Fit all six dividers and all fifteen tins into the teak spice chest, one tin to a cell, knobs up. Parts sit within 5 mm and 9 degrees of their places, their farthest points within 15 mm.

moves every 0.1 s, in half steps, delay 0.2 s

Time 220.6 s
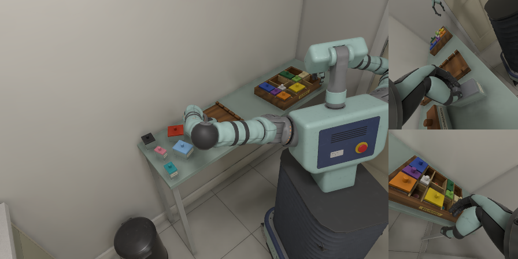C543 R637709549500600500479500598036t513515604i520564606m505563606e713690526 L496727486500600500430500429008t513471603i520451604m505450604e493653406

L518424514500500498500e503502492
L533420528500498498500t500493498i499504499m500504499e494510503
L548432547t500492498
L561452562502498498500t500490497i499505498m500505498
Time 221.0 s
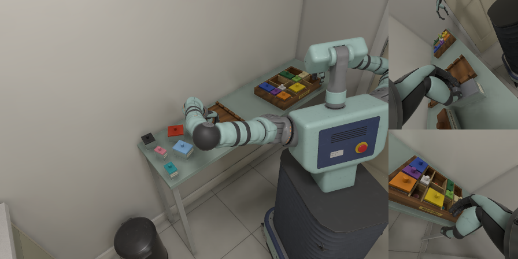C543 R637709549500600500479500598036t513515604i520564606m505563606e713690526 L499714489500600500430500428008t513471603i520451604m505450604e494654405

L568472569502496498500
L573484572
L575490572502498498500
L573494572502496498500
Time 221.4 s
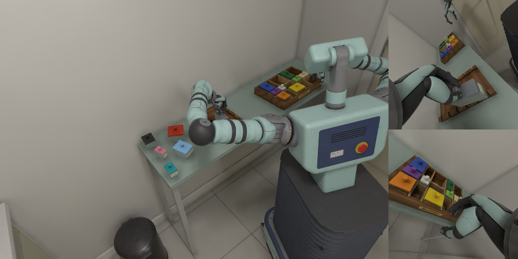C543 R637709549500600500479500598036t513515604i520564606m505563606e713690526 L512705504500600500432500427007t512470603i520452604m505450605e487655418

L573494572502496498500
L573494572
L573494574504498499500
L575494574504496499500
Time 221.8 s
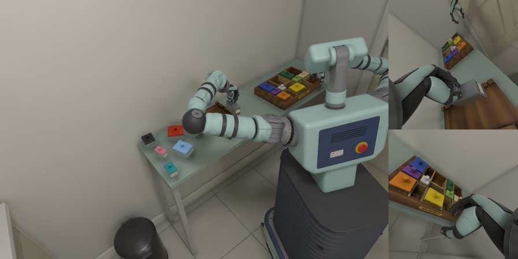C543 R637709549500600500479500598036t513515604i520564606m505563606e713690526 L528704520501600501433501425007t512470603i520452604m505450605e482661440

L575496572
L573496572502496500500
L573494572
L573494572504498499500e546506599
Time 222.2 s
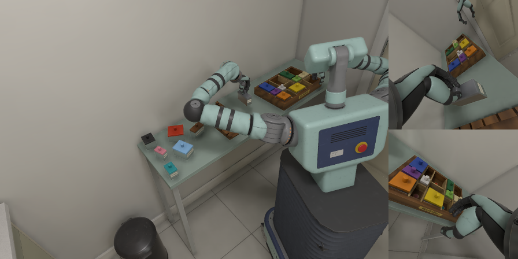C543 R638709549500600500479500598036t513515604i520564606m505563606e713690526 L545703537502600502435502424007t512470603i520452604m505450605e485667464

L573496572504496499500
L573494572
L573496574502498500500
L571496574502496500500
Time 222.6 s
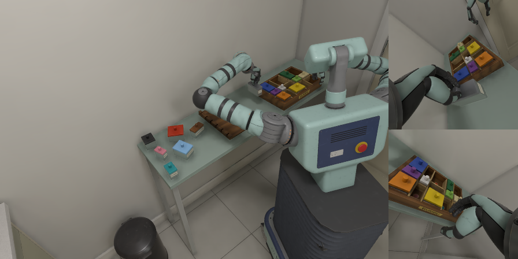C543 R638709549500600500479500598036t513515604i520564606m505563606e713690526 L561702554503600502437503422007t512470603i520452604m505450605e496668485

L569496571504496501500
L568502567
L564510565504498499500
L553520555
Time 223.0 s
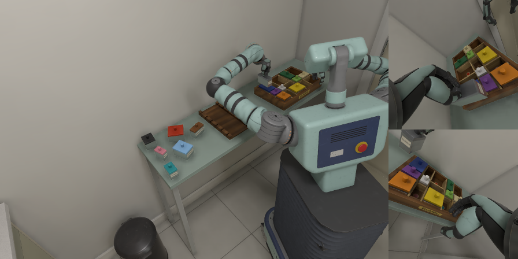C543 R638709549500600500479500598036t513515604i520564606m505563606e713690526 L576702571502600503439504421007t512470603i520452604m505450605e512669501

L541532542502498500500
L525536525502498500500
L509532511
L500520500
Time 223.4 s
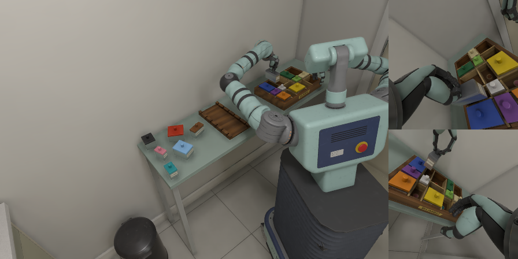C543 R638709549500600500479500598036t513515604i520564606m505563606e713690526 L588707582503600503440505420007t512470603i520452604m505450605e523673508

Lt502491497
hold
L498498498
Lt501494499i499503499m500503499
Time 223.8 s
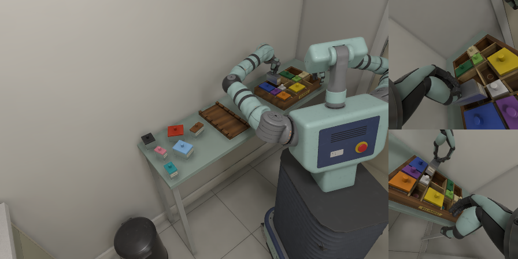C543 R638709549500600500479500598036t513515604i520564606m505563606e713690525 L588711583503600504440505420007t513471603i520452604m505450605e523675508

hold
hold
L496496498
hold
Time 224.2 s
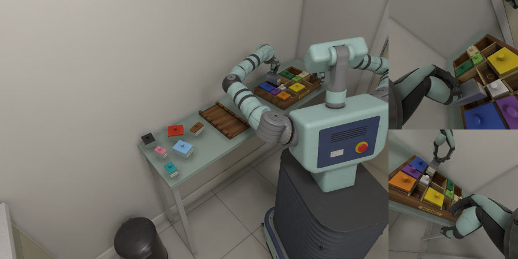C543 R638709549500600500479500598036t513515604i520564606m505563606e713690526 L588711583503600504440505420007t513471604i520451604m505450605e523675508

L497496496
hold
hold
L500506498499498504500
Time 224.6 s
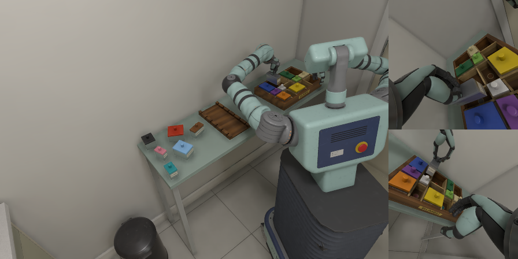C543 R638709549500600500479500598036t513515604i520564606m505563606e713690526 L588711583503600504440505420007t513471604i520451604m505450605e523675508

L502514498497496508500
L504514499497496508500
L502514498497496508500
L501512496
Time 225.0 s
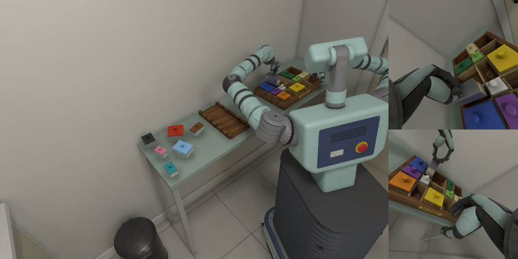C543 R638709549500600500479500598036t513515604i520564606m505563606e713690526 L588714583499600503441502419007t513471604i520451604m505450605e525675509

L501510496
L498510498
L498508498
L499504496
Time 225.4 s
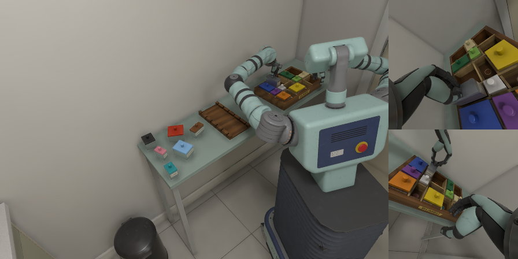C543 R638709549500600500479500598036t513515604i520564606m505563606e713690526 L588717583497600502443499418007t513471604i520451604m505450605e526676509

hold
L498496498
hold
L500498498
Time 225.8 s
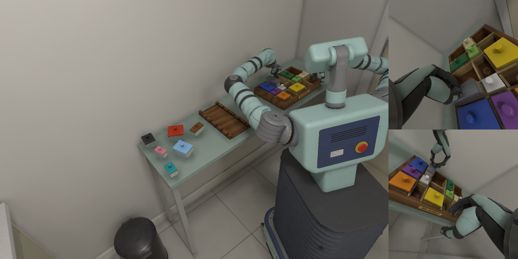C543 R638709549500600500479500598036t513515604i520564606m505563606e713690526 L588718583497600502443499418007t513471604i520451604m505450605e526677509

L500506498
L498516498498500502500
L498520498
L501520496
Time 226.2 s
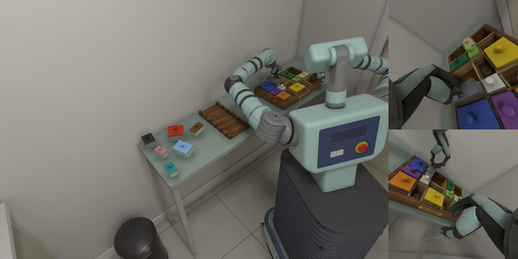C543 R638709549500600500479500598036t513515604i520564606m505563606e713690526 L588720583496600501443499418007t513471604i520451604m505450605e526678510

L501518496
L499516496
L498508498
hold
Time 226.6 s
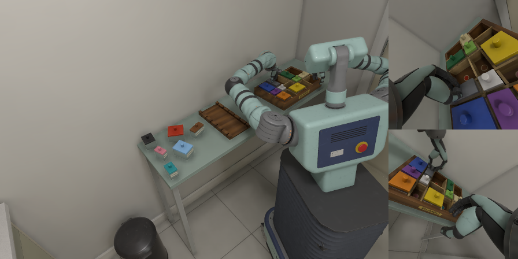C543 R638709549500600500479500598036t513515604i520564606m505563606e713690526 L588725583496600500443498418007t513471604i520451604m505450605e526680510

Lt500493497i499504499
hold
Lt500495498i499503499m500502499
Lt500498500i500501500m500501500
Lt500500501i500499500m500499500
